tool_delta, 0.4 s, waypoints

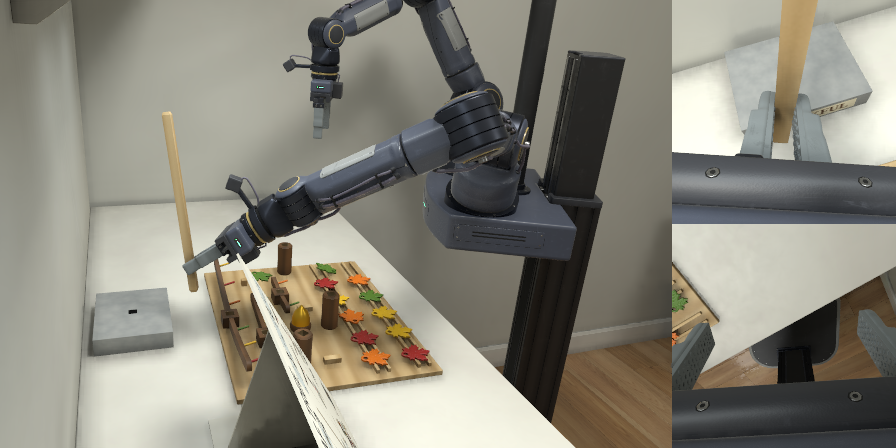R -16 305 1449, 0 100 0, 12 0 99, 110. L -225 459 960, -83 56 -8, 1 16 99, 13. Base. Camera 591, 2 36 93, 100 -6 0

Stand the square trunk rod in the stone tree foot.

R500500500500500500500 L554557587524514466495 B500500500
